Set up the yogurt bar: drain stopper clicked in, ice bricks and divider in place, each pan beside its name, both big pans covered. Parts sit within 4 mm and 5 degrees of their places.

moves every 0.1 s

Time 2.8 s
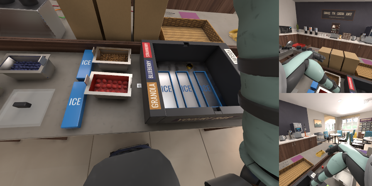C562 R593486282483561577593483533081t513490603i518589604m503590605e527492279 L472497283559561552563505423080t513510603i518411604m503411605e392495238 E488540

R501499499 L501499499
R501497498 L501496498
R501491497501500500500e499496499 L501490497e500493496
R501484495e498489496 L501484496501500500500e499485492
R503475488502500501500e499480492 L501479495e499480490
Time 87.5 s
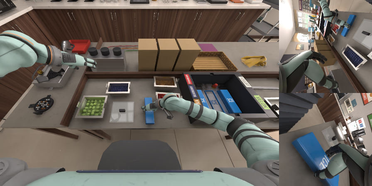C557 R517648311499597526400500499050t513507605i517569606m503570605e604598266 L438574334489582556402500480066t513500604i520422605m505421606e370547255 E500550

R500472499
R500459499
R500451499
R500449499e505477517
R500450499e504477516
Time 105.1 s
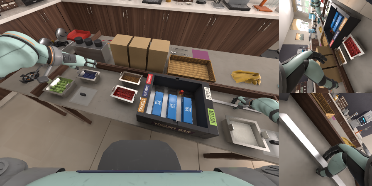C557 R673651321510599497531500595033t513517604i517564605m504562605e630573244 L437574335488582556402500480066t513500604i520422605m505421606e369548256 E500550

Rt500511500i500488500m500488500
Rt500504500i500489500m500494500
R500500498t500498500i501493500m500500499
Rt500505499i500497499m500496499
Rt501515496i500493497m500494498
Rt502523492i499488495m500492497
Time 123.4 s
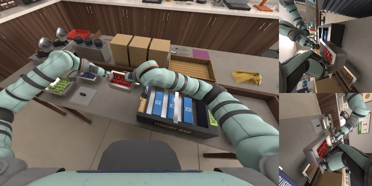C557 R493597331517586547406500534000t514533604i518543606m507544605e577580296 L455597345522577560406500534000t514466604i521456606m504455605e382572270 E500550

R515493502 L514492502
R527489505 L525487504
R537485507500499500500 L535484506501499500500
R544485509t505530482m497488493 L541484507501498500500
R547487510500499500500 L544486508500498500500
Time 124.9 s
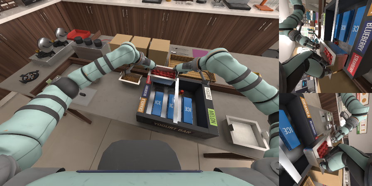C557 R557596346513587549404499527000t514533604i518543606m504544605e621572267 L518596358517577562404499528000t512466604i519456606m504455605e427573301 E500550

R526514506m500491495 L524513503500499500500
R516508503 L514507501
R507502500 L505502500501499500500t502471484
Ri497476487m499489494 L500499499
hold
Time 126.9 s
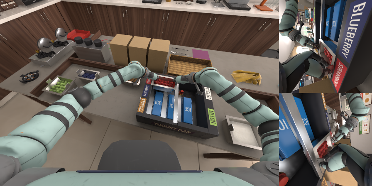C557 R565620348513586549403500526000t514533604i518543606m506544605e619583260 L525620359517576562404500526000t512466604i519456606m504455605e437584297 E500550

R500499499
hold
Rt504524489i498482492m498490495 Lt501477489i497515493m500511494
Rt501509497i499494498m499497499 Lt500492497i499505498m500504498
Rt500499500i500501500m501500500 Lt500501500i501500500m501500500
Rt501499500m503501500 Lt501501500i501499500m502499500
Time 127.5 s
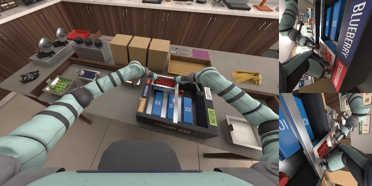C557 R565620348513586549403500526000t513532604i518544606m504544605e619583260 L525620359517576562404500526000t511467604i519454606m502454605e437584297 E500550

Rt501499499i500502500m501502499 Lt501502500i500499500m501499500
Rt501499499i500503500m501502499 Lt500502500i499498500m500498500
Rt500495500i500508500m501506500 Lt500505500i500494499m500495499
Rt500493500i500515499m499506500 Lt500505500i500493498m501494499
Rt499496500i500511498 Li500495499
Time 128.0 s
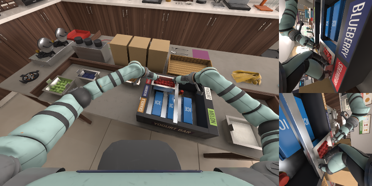C557 R565620348513586549403500526012t513526604i518550606m506550605e619583260 L525620359517576562403500526011t512472604i519448605m504448605e437584297 E500550

Rt499500500i500503499m498502500 Lt501502500i500499500m502499500
R499497499i500498500 L499497498
R499493499 L499493498i501501500
R499487499i500498500m499501500 L499487499
R499475499 L499476499
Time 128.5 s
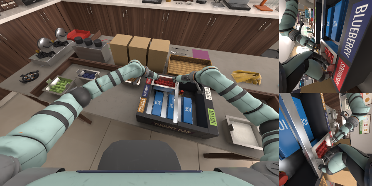C557 R565618348513586549403500526014t512526604i518553605m504552605e620582261 L525618359517576562403500526013t513473604i520447605m505447605e436583297 E500550

R498466499 L499467499
R499470499 L499469499
R499478499 L499477498
R499487499 L499487499
hold
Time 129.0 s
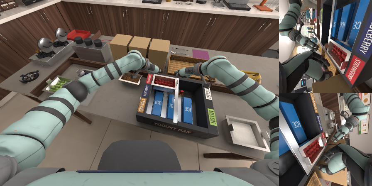C557 R565605348513586549403500526014t512526604i518553605m503553605e622575263 L525605359517576562403500526013t513473604i520447605m506447605e435577300 E500550

hold
hold
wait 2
R497498498 L498498498
L497498498
hold
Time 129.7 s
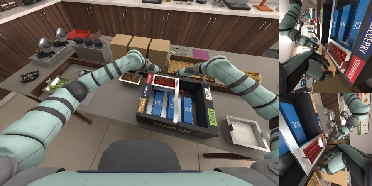C557 R564605348513586549403500526014t512526604i518553605m503553605e622575263 L524605359517576562403500526013t513473604i520447605m506447605e434577300 E500550

hold
hold
B500502500
B501508500
B502517500
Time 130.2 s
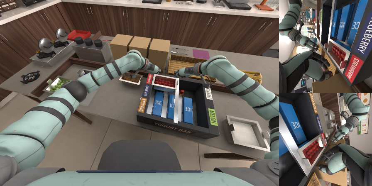C557 R564605348513586549403500526014t512526604i518553605m503553605e620575263 L524605359516576562403499526013t513473604i520447605m506447605e433577300 E500550

B503527500
B504536500
B506544500
B507552500
B507557500
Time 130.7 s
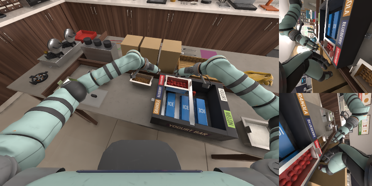C557 R564605348513586549403500526014t512526604i518553605m503553605e624575263 L523605359517576562403500526013t513473604i520447605m506447605e436577300 E500550

B507561499
B508565500
B508567500
B508567500
B508566500
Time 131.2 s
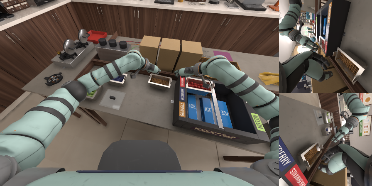C557 R564605348513586549403500526014t512526604i518553605m503553605e622575263 L524605359517576562403500526013t513473604i520447605m506447605e434577300 E500550

B508564500
B507560500
B506555500
B506548500
B505540500
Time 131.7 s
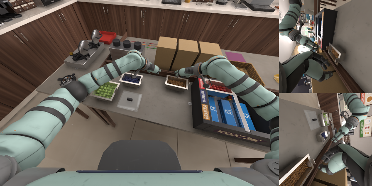C557 R565605348513586549403500526014t512526604i518553605m503553605e625575263 L525605359517576562403500526013t513473604i520447605m506447605e438577300 E500550

B504532500
B503523500
B502514500
hold
hold
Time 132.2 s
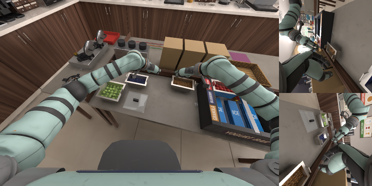C557 R565605348513586549403500526014t512526604i518553605m503553605e623575263 L525605359517576562403500526013t513473604i520447605m506447605e435577300 E500550

R495500498t500498500i500502500m500502500 L495499498t500503500i500498500m500498500 B500500500
R484500497501500500500t500495500i500505500m500505500 L484500498499500500500t500506500i500495500m500495500
R467501497502500499500 L467502497498500500500
R454502496502500499500 L454503496498500500500
R449504494502500499500 L450503495498500500500
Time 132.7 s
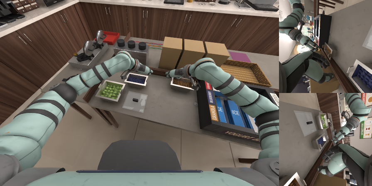C557 R552606347514585550403500526023t512522604i518557605m503558605e617579268 L512606358516578561403500526023t513479604i520442605m506443605e423578298 E500550

R448504494503500499500 L449504495497500501500
R449504494503500500500e467522520 L449505495497501501500
R449504493503500500500e464523518 L448504495497501501500
R448504493503500500500 L448504495497500501500
R447504494503500500500 L447504495497500501500
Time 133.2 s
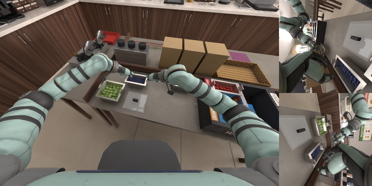C557 R523609345515582555404500526024t512521604i518558605m503558605e599589279 L484609356516581557404500527024t513479604i520442605m506442605e403578289 E500550

R447505494503500499500 L448504495497500501500
R448505494503500499500 L448505496497500501500
R449505494502500500500 L449505496497500501500
R450506494502500500500 L450506495498500501500
R451509493503500500500 L451508495498500501500
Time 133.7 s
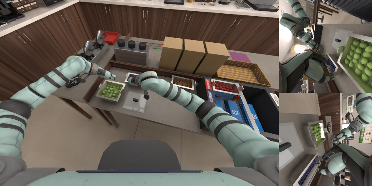C557 R495613343516580558404500527024t512521604i518558605m503558605e576596286 L455613354515584553404500527024t513479604i520442605m506442605e389576277 E500550

R451512494503500500500 L451511496497500501500
R454515495503500500500 L454514496497500501500
R459516495503500500500 L460515496498500502500
R471512496 L471512497
R483507497 L482507497499500501500
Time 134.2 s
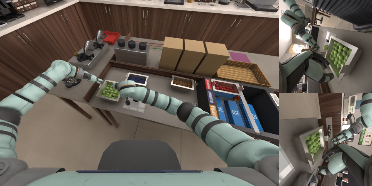C557 R472621341518577562404500527024t512521604i518558605m503558605e555598286 L432621352514586549404500527024t513479604i520442605m506442605e384577270 E500550

R493503498 L493502498
hold
hold
L501498499
hold
R502499500 L501498499
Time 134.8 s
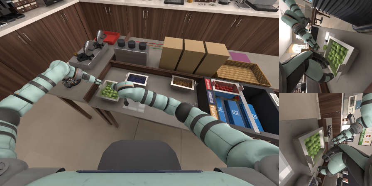C557 R469622340517577562404500527024t512521604i518558605m503558605e553598285 L430622352513586549404500527024t513479604i520442605m506442605e383577270 E500550

R503499500 L502498499
hold
L502498499
hold
hold
R501501499 L501501499
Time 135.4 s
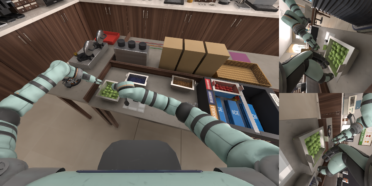C557 R470622341517577562404500527024t512521604i518558605m503558605e554598285 L430622352513586549404500527024t513479604i520442605m506442605e384577270 E500550

R500504499501500500500 L500504499
R500507499 L500508499499500500500
R499511498 L499511499
R499517498 L500516500
R500520499500500499500 L500520499
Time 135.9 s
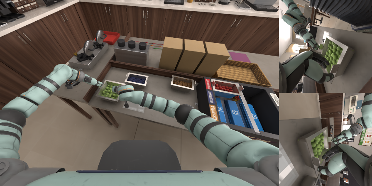C557 R469628341517576562404499527024t512521604i518558605m503558605e553600284 L429628352514587548404500527024t513479604i520442605m506442605e386580270 E500550

R501515499 L501516499
R501508499 L501509499
R501503499
hold
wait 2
Rt500504500i500496500m500496500 Lt500496500i500504500m500504500
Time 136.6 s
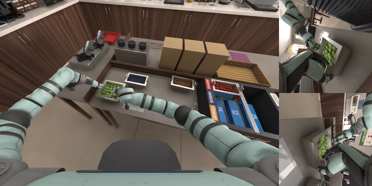C557 R469634341518576562404500527024t512521604i518558605m503558605e553601283 L429634352513587548404500527024t513479604i520442605m506442605e387583270 E500550

hold
Ri500495500m500496500 Lt500496500i500505500m500504500
Rt500503500i500495500m500496500 Lt500497500i500505500m500504500
Ri500495500m500496500 Lt500497500i500505500m500504500
Rt500503500i500495500m500495500 Lt500497500i500505500m500504500
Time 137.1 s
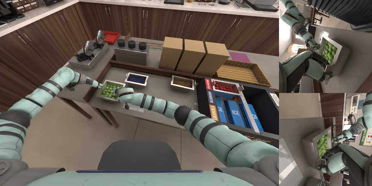C557 R469634341518576562404500527012t512526604i518550605m503552605e553601283 L429634352513587548404500527012t513474604i520449605m506449605e387583270 E500550

R501499499i500495500m500495500 Lt500497500i500505500m500505500
Rt500503500i500495500m500495500 Lt500497500i500505500m500505500
Rt500503500i500495500m500495500 Lt500497500i500505500m500505500
Rt500503501i500495500m500495500 Lt500496500i499500499m500503500
Rt500503501i500499500m501500500 L500499499i499500499m500499499
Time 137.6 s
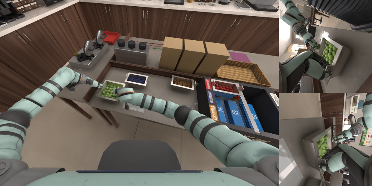C557 R469634341518576562404500527003t513530604i518545606m503545606e553601283 L430633352513587548404500527003t513469604i521454606m506454606e387583270 E500550

Rt500504500i500500499m500501499 Lt500496500m500499499
Rt501506498i499493498m500496499 Lt500496500
Rt502518492i499485494m500492497 Lt500499500
Rt504529485i498478489m501488495 Lt501489496i499507498m499506498
Rt505532482i499476487m501488493 Lt502478489i497513495m499512494
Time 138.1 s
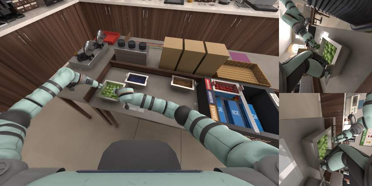C557 R469634341518576562404500527000t512532604i515543605m504543605e553601283 L429634352513587548404500527001t513466604i520453605m506453605e387583270 E500550

Lt504471483i496517492m498516491
hold
Li496517492
hold
R501496499 L501496499
R501492499 L501492499
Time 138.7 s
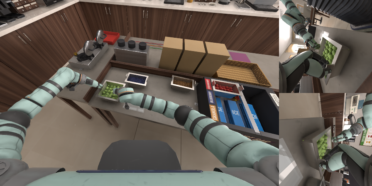C557 R469633341518576562404500527000t513532604i518542606m504543605e553601283 L429633352513587548404500527000t514465604i522454605m507454605e387583270 E500550

R501482499 L501481499
R501470498 L501469498
R502460498 L501460498
R502454498 L501453498e491476503
R501452498e497483514 L500450498e491474503
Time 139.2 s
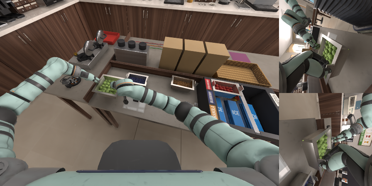C557 R469618340518576562404500527000t513532604i518542606m504543605e552597286 L430618352513587548404500527000t514464604i522454605m507454605e383574270 E500550

R501451498e501472522 L500450499e493476504
R502453499500500500500e504465527 L501453499e495478505
R502456500e503466523 L501455499e496479504
R502464499t503531483i497478488e501471517 L501463499e498483504
R501475498e501478511 L500474498e500489503
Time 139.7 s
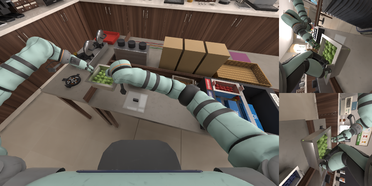C557 R469595340517576562404500527000t513533604i518543606m504543605e553581297 L429595352513587548404500527000t514464604i522454605m507454605e379562271 E500550

R502486498e501486506 L500484498e501494502
R502493498 Le501498502
hold
hold
hold
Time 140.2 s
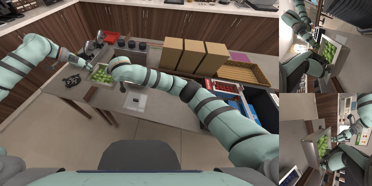C557 R469591340517576562404500527000t513533604i518543606m504543605e554578299 L429592352514587548404500527000t514464603i522454605m507454605e379561271 E500550

B500498499
B500493496
B499486493
B498478489
B498471485
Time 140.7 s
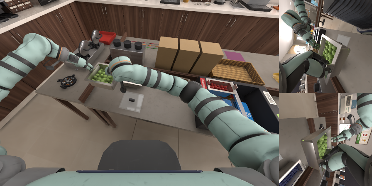C557 R470591340518576562404500527000t513533604i518543606m504544605e554578299 L430592352514587548404500527000t514464603i522454605m507454605e379561271 E500550

B498463481
B497457478
B496452475
B495446472
B495442470
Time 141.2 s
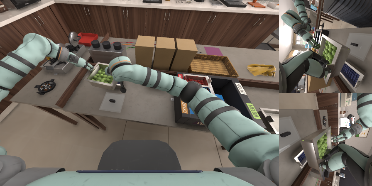C557 R470591340517576562404500527000t513533604i518543606m504544605e551578299 L430592351514587548404500527000t514464603i522454605m507454605e376561270 E500550

B495438468
B495435466
B494432465
B494430464
B494429464
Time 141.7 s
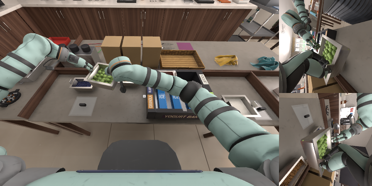C557 R470591340517576562404500527000t513533604i518543606m504544605e554578298 L430592351514587548404500527000t514464603i522454605m507454605e380561271 E500550

B494430464
Lt504473485i494518491 B494432464
B494433465
B494435467
L500497498 B495439469
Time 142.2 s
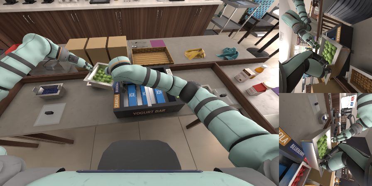C557 R469591340517576562404500527000t513533604i518543606m504543605e549578299 L429592351513587548404500527000t514464604i520454605m507454605e375561269 E500550

B495443471
B496448473
B496454476
B497460479
R498499498t502530483m500488492 B498466482
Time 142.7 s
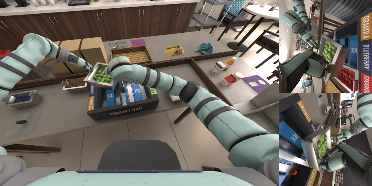C557 R469591340517576562404500527000t513533604i518543606m504543605e552578299 L429591351513587548404500527000t514464604i520454605m507454605e378561271 E500550

B498473486
B498480490
B499488494
hold
hold
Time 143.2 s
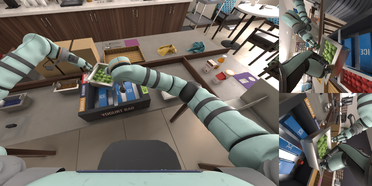C557 R469591340517576562404500527000t513533604i518543606m506543605e552578299 L429591352513587548404500527000t514465604i520454605m507454605e378561271 E500550

hold
hold
hold
hold
hold
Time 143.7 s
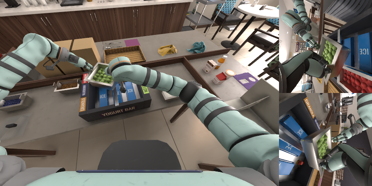C557 R469592340517576562404500527000t513533604i518543606m506543605e554578299 L430591352513587548404500527000t514465604i520454605m507454605e379561271 E500550

hold
hold
hold
R509491498500497500500 L508491494500497500500
R518485497500494500500 L516484488500494500500
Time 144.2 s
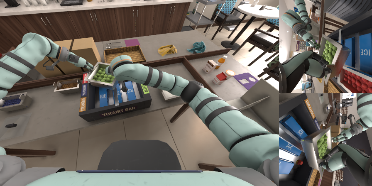C557 R471591340516576562403500525000t513533604i518543606m506543605e556578299 L431591351513587548403500525000t514465604i520454605m507454604e379560270 E500550

R530481496501490500500 L527480482501490501500
R539481495501487500500 L536480477501487500500
R544488495500486500500 L541487473501486500500
R545498496500485500500 L543497473500485500500
R541509497500485500500 L540509475500485500500
